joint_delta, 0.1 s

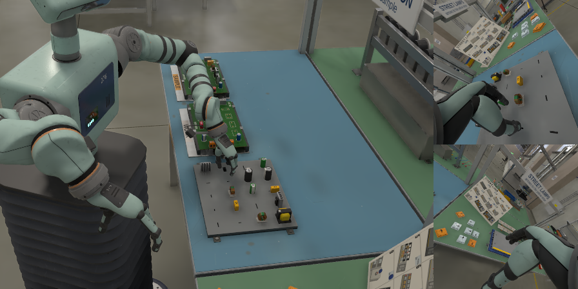R joints 54 131 -42 118 133 -62 32, 366 -434 422, 0 0 -100, 100 0 0, 81, tips 13 -10 103, 18 89 104, 3 90 105. L joints 28 64 -51 126 50 -66 63, 386 201 69, -1 1 -100, -90 44 1, 23, tips 12 -14 105, 13 -64 106, 5 -37 62. Torso joints 310. Base. Camera 635 -942 1040, -19 78 -60, 96 27 4

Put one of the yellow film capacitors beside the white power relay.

R500500499500500500499500 L609471429408629621228501t500500500i500500500m500500500 B500500500
